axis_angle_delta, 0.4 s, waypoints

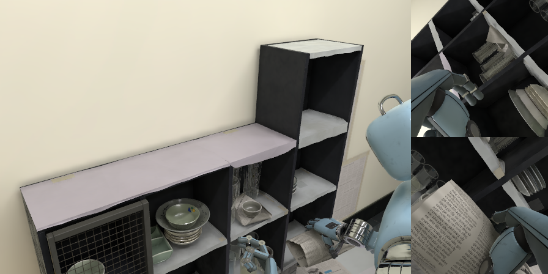R 395 -324 212, -11 -23 -97, 88 -47 1, 104, tips 17 27 127, 25 153 127, 6 143 128, -11 154 123, -27 147 105. L 484 146 428, 96 26 5, -25 96 -14, 108, tips 16 -23 126, 26 -155 127, 7 -155 127, -10 -63 72, -21 -61 63. Camera 122 753 1091, 56 -73 -40, -79 -61 1

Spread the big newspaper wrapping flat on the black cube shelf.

right position: 0.0 0.0 4.1; rotation: -0.62 -0.57 0.54 0.6; gripper: 9.0; thumb: 0.0 0.5 0.1; index: 0.0 -0.4 0.2; middle: 0.0 -0.6 0.0; ring: -0.1 0.1 0.0; little: 0.0 -0.1 0.1
left position: -0.1 0.0 4.2; rotation: -0.25 -0.57 0.78 0.1; thumb: 0.0 0.0 0.0; index: -0.1 0.0 0.0; ring: 0.0 -0.1 0.1; little: 0.1 0.1 0.0
